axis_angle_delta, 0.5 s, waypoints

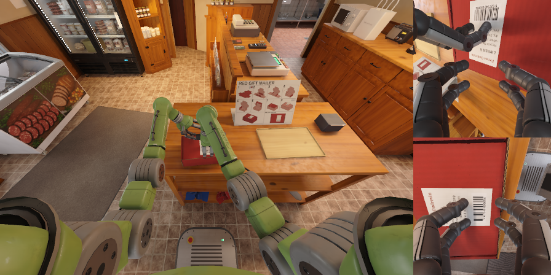R 525 -3 965, 0 0 -100, -99 -11 0, 40, tips 19 -28 147, 18 28 147, -18 28 147, -18 -28 147. L 621 45 991, 3 -61 -79, -9 78 -61, 44, tips 19 32 148, 18 -28 147, -18 -28 147, -18 37 149. Base. Head 0 52. Camera 112 0 1600, 62 0 -79, 0 -100 0

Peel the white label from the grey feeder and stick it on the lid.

right position: 5.7 0.7 -0.4; rotation: -0.26 -0.92 -0.29 0.1; gripper: 4.0; thumb: 0.0 0.0 0.0; index: 0.0 0.0 0.0; middle: 0.0 0.0 0.0; ring: 0.0 0.0 0.0
left position: -4.8 4.6 -2.0; rotation: -0.29 0.72 -0.63 0.3; gripper: 4.0; thumb: 0.0 -0.4 -0.1; index: 0.0 0.0 0.0; middle: 0.0 0.0 0.0; ring: 0.0 -0.8 -0.2
base: 0.0 0.0 0.0
